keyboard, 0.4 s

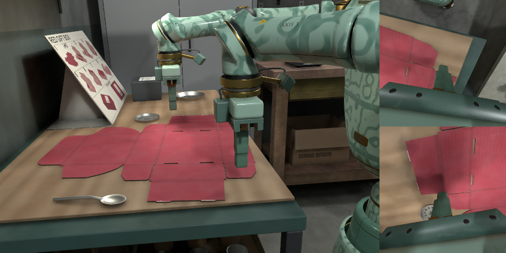R -59 240 911, 0 100 1, 7 1 -100, 0. L 82 245 531, 1 100 0, 7 0 -100, 0. Base. Camera 1163, -1 32 95, 100 4 0

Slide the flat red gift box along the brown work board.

R> a23 f6 w2 L> f6 s2
